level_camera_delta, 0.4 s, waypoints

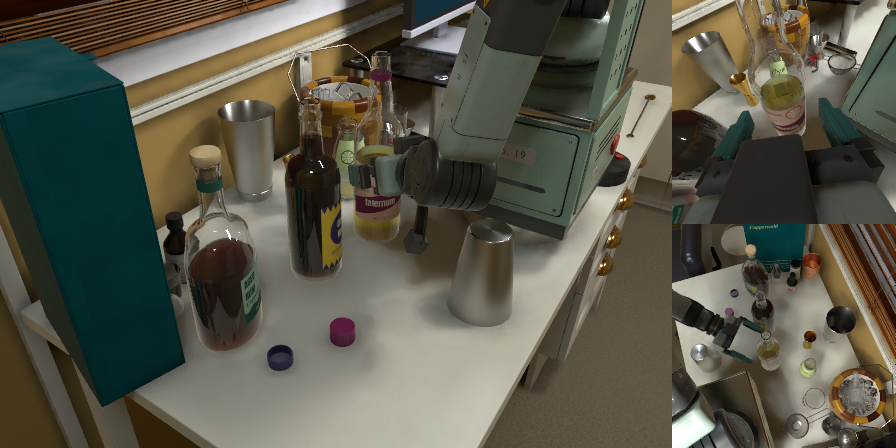R 72 394 742, -22 43 87, 97 0 25, 94. Camera 534, -1 55 84, 100 1 0

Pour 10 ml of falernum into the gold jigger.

R511474463501497501500
